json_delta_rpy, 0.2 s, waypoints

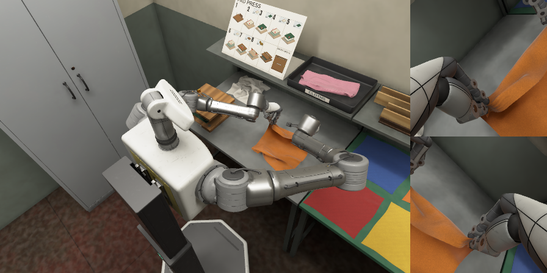R 709 -143 899, 0 0 -100, 97 25 0, 0, tips 17 41 135, 27 53 135, 6 51 134, -11 46 60. L 707 59 872, 0 0 -100, -96 27 0, 0, tips 16 -38 135, 26 -49 134, 8 -51 135, -11 -46 60. Base. Camera -182 -551 2050, 37 53 -76, 71 -69 -14

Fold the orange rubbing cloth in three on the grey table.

{"right": {"position": {"x": -5.4, "y": 0.6, "z": -16.1}, "rotation": {"roll": 0.0, "pitch": -0.1, "yaw": 0.0}, "thumb": {"thumb_x": 2.5, "thumb_y": 22.7, "thumb_z": -8.3}, "index": {"index_x": -4.3, "index_y": -10.5, "index_z": -4.0}, "middle": {"middle_x": -0.2, "middle_y": -6.9, "middle_z": -4.3}, "ring": {"ring_x": 0.0, "ring_y": -0.8, "ring_z": 0.6}}, "left": {"position": {"x": -1.1, "y": 0.0, "z": -13.1}, "thumb": {"thumb_x": 2.0, "thumb_y": -21.8, "thumb_z": -8.0}, "index": {"index_x": -3.1, "index_y": 6.7, "index_z": -2.6}, "middle": {"middle_x": -2.6, "middle_y": 9.8, "middle_z": -5.7}, "ring": {"ring_x": 0.0, "ring_y": 0.0, "ring_z": -0.1}}, "base": {"forward": -0.1, "left": 0.2, "turn_left": 0.0}}
